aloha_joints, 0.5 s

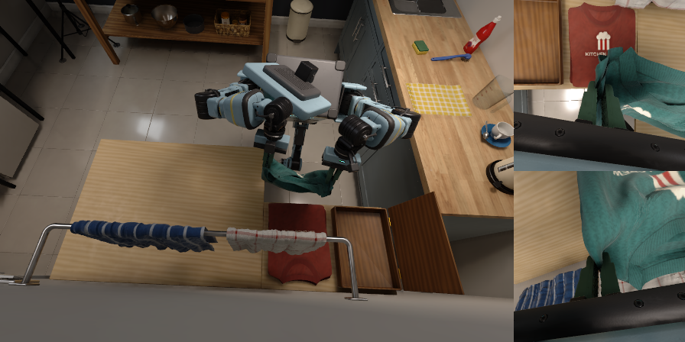R joints 158 24 -79 86 97 -108 -109, 527 -118 371, 42 -6 -91, 14 99 0, 6. L joints 161 24 -88 79 103 -96 50, 564 110 370, 41 -6 -91, -14 -99 1, 8. Torso joints 320. Base. Camera 910 -138 1131, -42 -1 -91, -11 99 4
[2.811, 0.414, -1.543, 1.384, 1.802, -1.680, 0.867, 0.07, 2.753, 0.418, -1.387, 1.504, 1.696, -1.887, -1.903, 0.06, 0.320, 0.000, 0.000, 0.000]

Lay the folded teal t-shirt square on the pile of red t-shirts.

[2.814, 0.408, -1.543, 1.385, 1.802, -1.682, 0.875, 0.04, 2.754, 0.426, -1.385, 1.512, 1.698, -1.888, -1.903, 0.04, 0.320, 0.023, 0.048, 0.060]
